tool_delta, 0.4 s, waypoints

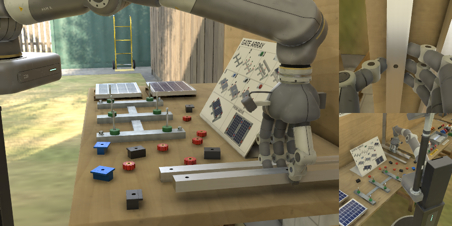R 233 301 728, 0 100 -1, -17 1 99, 26, tips 0 -25 174, 30 24 177, 0 24 178, -30 24 177. Base. Camera 348, 0 25 97, 100 1 0

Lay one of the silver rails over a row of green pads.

R561610446499500533485t500523491i500487496m500486496r500487496 B500500500
